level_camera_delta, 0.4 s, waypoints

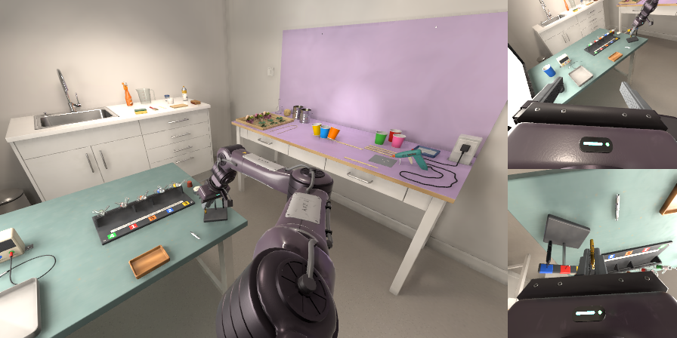R -187 535 699, -42 87 26, -72 -15 -68, 7. L -422 253 -81, -18 39 90, 95 32 5, 110. Camera 633, 0 47 88, 100 0 0

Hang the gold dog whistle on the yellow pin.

R496505511487522506493 L500500499500500500500
